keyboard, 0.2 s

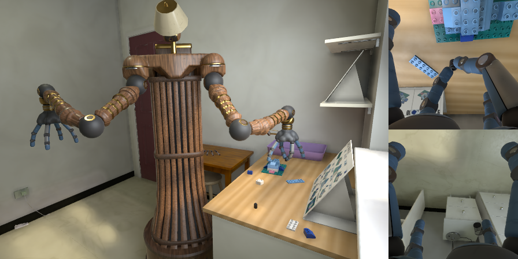R -801 279 1189, 0 100 0, 26 0 -97, 195, tips 0 -110 179, 109 0 179, 0 109 179, -109 0 179. L 558 455 1292, 2 100 -1, -16 1 99, 9, tips 0 14 178, 116 0 176, 0 -14 178, -116 0 177. Base. Camera 566, -1 20 98, 100 4 0

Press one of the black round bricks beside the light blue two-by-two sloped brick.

L> a46 f2 w25 e1 x9
